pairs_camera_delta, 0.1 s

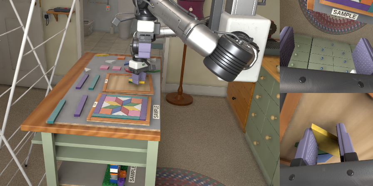R -5 -63 1384, -4 91 41, -70 26 -66, 32. L 15 -148 968, -4 91 41, 2 -41 91, 94. Base. Camera 1419, 5 -91 -41

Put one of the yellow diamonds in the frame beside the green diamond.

R: position x=+0 y=+9 z=+4 rotation rx=-0.1 ry=+0.0 rz=+0.0 grip=-3 | L: position x=+0 y=+0 z=+0
